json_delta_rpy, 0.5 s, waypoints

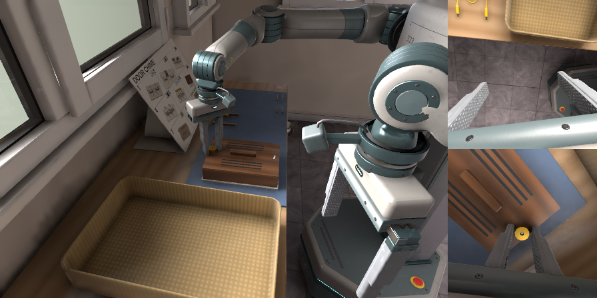R 699 25 828, 0 0 -100, 90 43 0, 33. L 503 486 974, 0 0 -100, 0 -100 0, 128. Base. Camera 704 732 1351, -5 -80 -60, -100 6 0

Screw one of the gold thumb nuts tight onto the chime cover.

{"right": {"position": {"x": -0.5, "y": -0.8, "z": -0.1}, "rotation": {"roll": -0.1, "pitch": 0.1, "yaw": 9.0}, "grip": 0.00}, "left": {"position": {"x": 0.0, "y": -0.1, "z": 0.0}}, "base": {"forward": -0.1, "left": 0.0, "turn_left": 0.0}}
